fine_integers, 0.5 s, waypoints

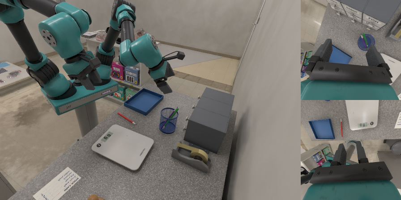R 618 -181 1177, 17 32 -93, 33 -91 -25, 30. L 737 107 1133, 29 51 -81, 55 -78 -29, 94. Camera 1123 -409 1480, -56 59 -58, 70 71 6
61767,-18054,117656,-27981,-4463,-3242,2984,73741,10735,113282,-25414,-6906,-6055,9369

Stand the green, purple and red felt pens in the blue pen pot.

58303,-11106,111575,-28578,-4051,-2708,2984,68542,19771,117218,-27791,-4695,-3489,9369
